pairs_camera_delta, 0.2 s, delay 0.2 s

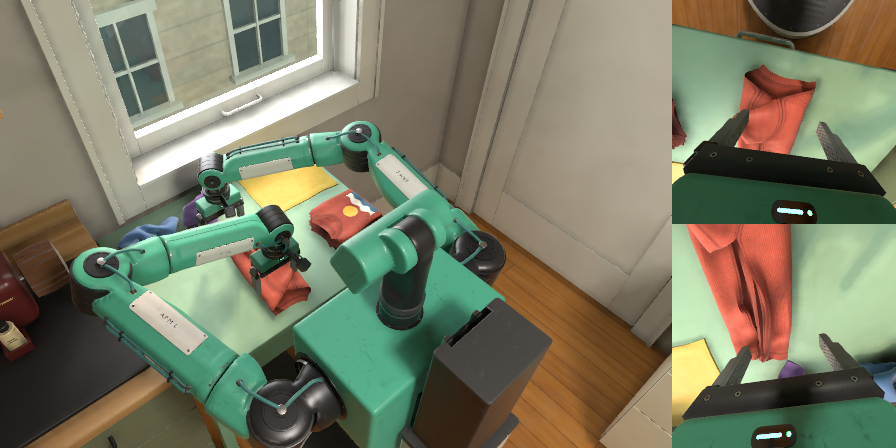R -309 10 1461, -2 68 74, -76 47 -45, 100. L -150 134 1330, -6 63 77, -76 47 -44, 100. Base. Camera 1912, 1 -67 -74

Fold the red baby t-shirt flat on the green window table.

R: position x=+2 y=+6 z=-5 rotation rx=+0.1 ry=+0.6 rz=-0.6 | L: position x=+0 y=+16 z=-4 rotation rx=-0.4 ry=+0.3 rz=-0.3
